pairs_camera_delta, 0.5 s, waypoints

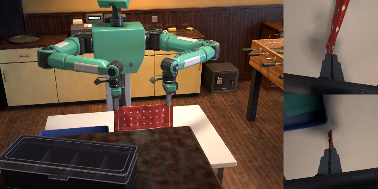R -130 65 1696, 1 90 43, -16 -42 89, 3. L 140 46 1732, 1 91 42, -16 -41 90, 2. Base. Camera 954, -1 -91 -42

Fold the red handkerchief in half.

R: position x=-10 y=+1 z=+66 grip=+2 | L: position x=-9 y=+2 z=+66 rotation rx=+0.0 ry=-0.1 rz=-0.1 grip=+2 | base forward=+0 left=+0 turn_left=+0.0
